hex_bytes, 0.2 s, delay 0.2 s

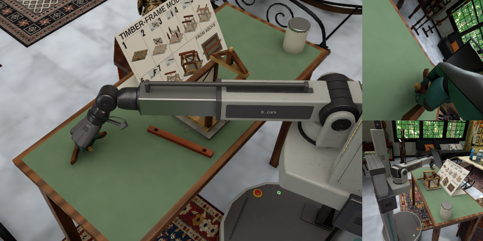R -321 1139 808, -17 95 28, -65 10 -75, 1, tips 15 33 122, 16 65 122, 7 33 75, -8 29 68, -17 31 61. Base. Camera 1188, 0 78 63, 100 0 0

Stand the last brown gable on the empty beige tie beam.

84D79F7DB7DD7EB656FEC7FF7F48008097FF7FE8008008008067FE7F3800800800800800800
